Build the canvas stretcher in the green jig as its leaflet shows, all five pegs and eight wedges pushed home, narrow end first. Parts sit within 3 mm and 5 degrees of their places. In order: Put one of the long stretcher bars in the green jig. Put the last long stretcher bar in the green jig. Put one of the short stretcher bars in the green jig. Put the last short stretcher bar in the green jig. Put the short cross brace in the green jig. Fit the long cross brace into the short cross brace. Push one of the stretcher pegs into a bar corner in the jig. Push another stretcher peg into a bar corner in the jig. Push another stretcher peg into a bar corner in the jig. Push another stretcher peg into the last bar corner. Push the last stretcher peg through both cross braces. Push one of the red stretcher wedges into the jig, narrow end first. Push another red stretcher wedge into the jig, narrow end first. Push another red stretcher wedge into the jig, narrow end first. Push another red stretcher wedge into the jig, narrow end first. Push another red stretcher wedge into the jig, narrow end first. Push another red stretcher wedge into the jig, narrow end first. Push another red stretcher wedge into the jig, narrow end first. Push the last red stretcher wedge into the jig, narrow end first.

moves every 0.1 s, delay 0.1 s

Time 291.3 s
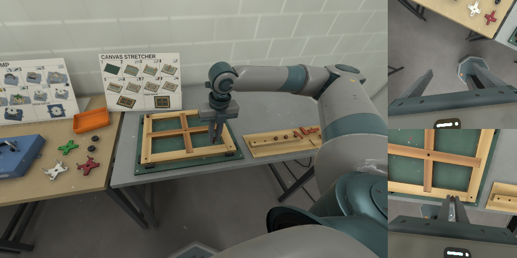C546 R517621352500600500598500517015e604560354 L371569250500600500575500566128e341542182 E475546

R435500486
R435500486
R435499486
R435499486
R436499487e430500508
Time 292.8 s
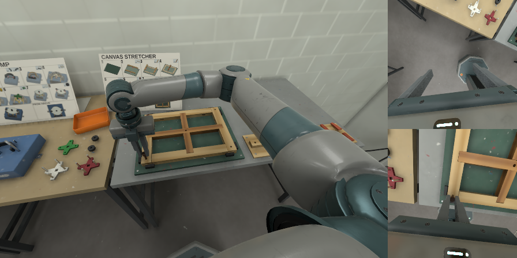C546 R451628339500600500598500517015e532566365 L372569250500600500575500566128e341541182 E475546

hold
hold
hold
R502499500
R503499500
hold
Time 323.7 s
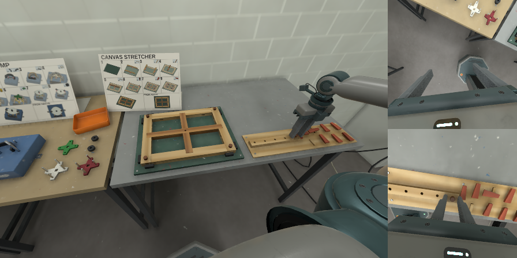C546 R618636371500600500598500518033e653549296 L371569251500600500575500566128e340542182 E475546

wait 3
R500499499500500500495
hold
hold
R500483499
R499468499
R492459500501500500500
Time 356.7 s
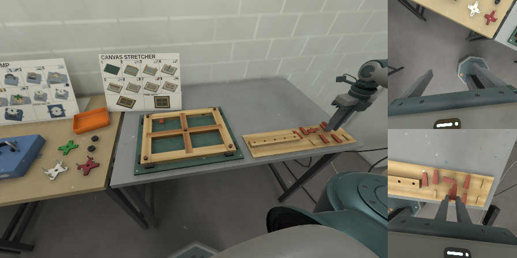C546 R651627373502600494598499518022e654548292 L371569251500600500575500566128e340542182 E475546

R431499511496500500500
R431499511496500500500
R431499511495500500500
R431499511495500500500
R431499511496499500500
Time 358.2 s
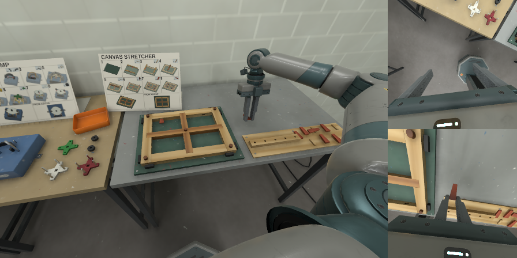C546 R562627388504597475598501519022e621561342 L371569250500600500575500566128e341541182 E475546

R431499511496500500500
R432499511497500499500e440504533
R432499511497499499500e437503530
R433500511497500500500e434502528
R439506510497500500500
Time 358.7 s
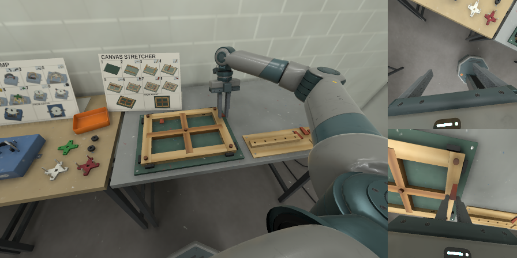C546 R532627393505595469598501520022e596564357 L371569250500600500575500566128e341542182 E475546

R449514508498500500500
R467522505
R483525502
R495518500
hold
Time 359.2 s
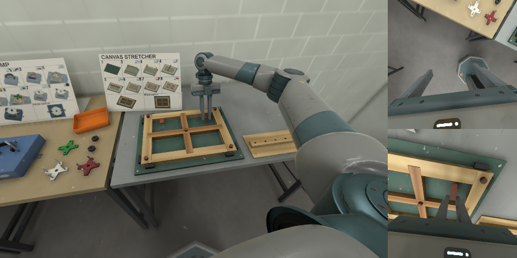C546 R515634396506594466598501520022e577568364 L372570250500600500575500566128e341542181 E475546

R501502499
hold
hold
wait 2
R502500500499500500500
R503500500
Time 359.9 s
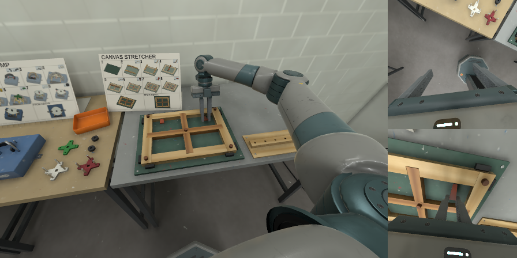C546 R515636396505594467598501520022e577569363 L371569250500600500575500566128e341542181 E475546

hold
hold
hold
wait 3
R500498503
R499498507
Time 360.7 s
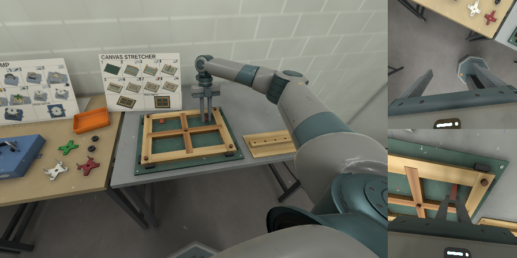C546 R516636397506594466598501520022e576569363 L371569250500600500575500566128e341542181 E475546

R498497507501500500500
R499496504
R500496502
R501496500
R501497500502500500500
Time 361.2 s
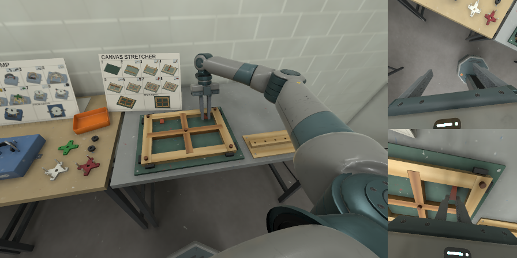C546 R515635399506594467598501520022e574568364 L371570250500600500575500566128e341542181 E475546

R501499500504500501500
R501502501507500501500
R501504501509500502500
R501505501512500502500
R501505501513500503500
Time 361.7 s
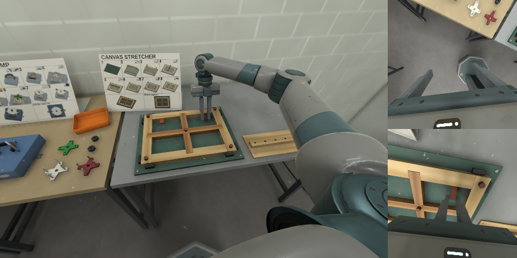C546 R515636399505597475598501520022e578568363 L371569250500600500575500566128e341542181 E475546

R500506502514500503500
R500506503513500503500
R500504503509500502500
hold
hold
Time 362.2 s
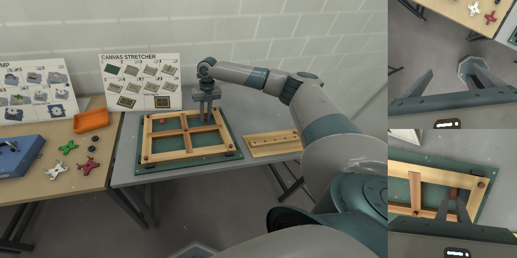C546 R515638400501600492598500520022e586569361 L371569250500600500575500566128e341542182 E475546

hold
hold
R500502502504500501500
R500504505507500502500e507497498
R500503507507500502500e504499499
R500501508e499498501
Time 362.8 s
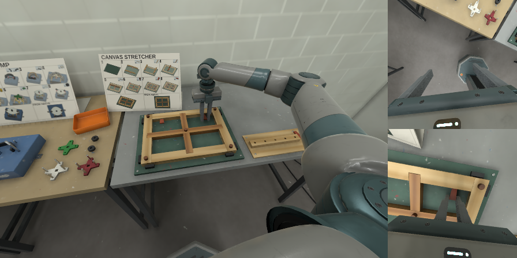C546 R514639402500600498598500520022e588569360 L371569250500600500575500566128e341542181 E475546

R499500506e495500502
R499500506e494501502
R499499505
R500499504
hold
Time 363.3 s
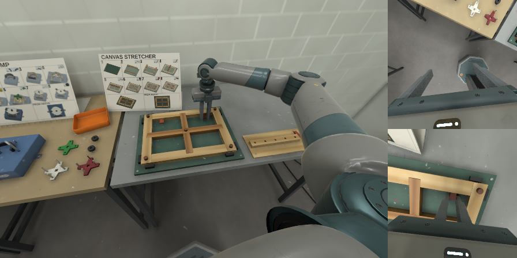C546 R514639404499600499598501520022e587568360 L371569250500600500575500566128e341542182 E475546

hold
hold
hold
R501499502501500500510
R501499502501500500508
hold
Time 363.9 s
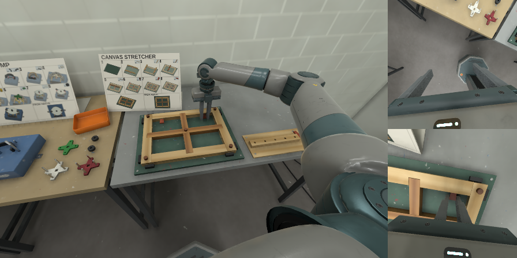C546 R514639405500600499598501520032e587569361 L371569250500600500575500566128e341542182 E475546

hold
hold
hold
hold
R500484499
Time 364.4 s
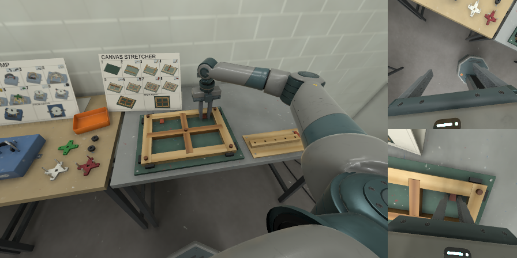C546 R514639405500600500598500520030e587569361 L371569250500600500575500566128e341542182 E475546

R502470499
R513466497
R528474494500501500500
R546486492
R559493491
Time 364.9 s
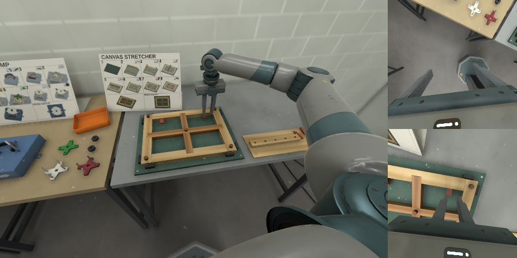C546 R519629404500600500598500520030e591565360 L371569250500600500575500566128e341542182 E475546

R567498489
R569500488500501500503e551492472
R569500488
R569499488
R569499488
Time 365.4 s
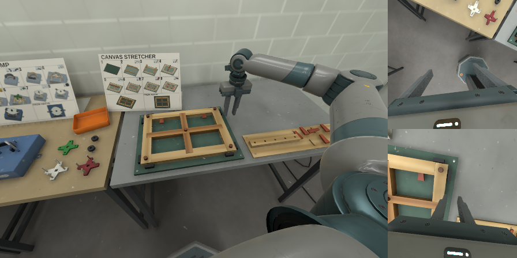C546 R547629400499600501598501519033e613562348 L371569250500600500575500566128e341542182 E475546

R569499488499501499500
R569499488
R569499488
R569499488500501500500
R569499487
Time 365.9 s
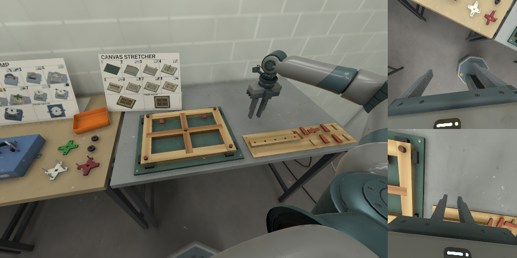C546 R577629395500600500598500518033e631559332 L371569250500600500575500566128e341542182 E475546

R569499488500501500500
R569499488
R569499488
R569499488500501499503
R569499488
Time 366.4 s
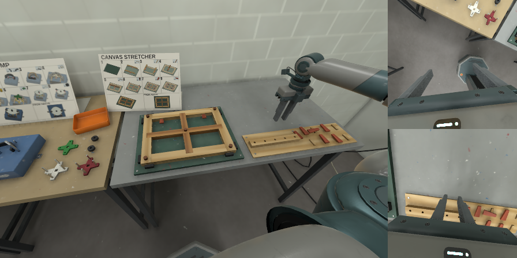C546 R607629391499600500599501517033e644555316 L371569250500600500575500566128e340542182 E475546

R569499488
R568499488500501500500
R569499488
R568499488e509496480
R569499488501501499500e508499484
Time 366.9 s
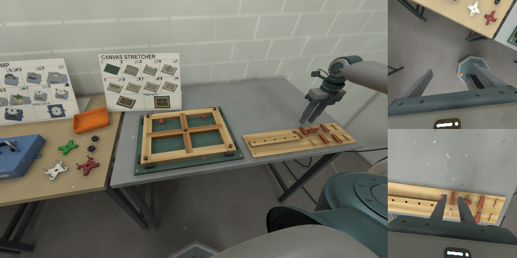C546 R637629386499600499599501516036e650551304 L371569251500600500575500566128e340542182 E475546

R567501488
R562504489500501499500
R547513491500501499500
R529519494
R513517497
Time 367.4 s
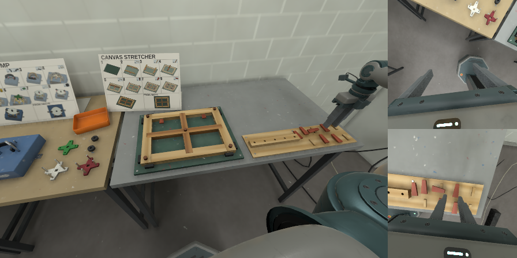C546 R662632382499600499599501514036e652551299 L371569251500600500575500566128e340542182 E475546

hold
hold
hold
hold
hold
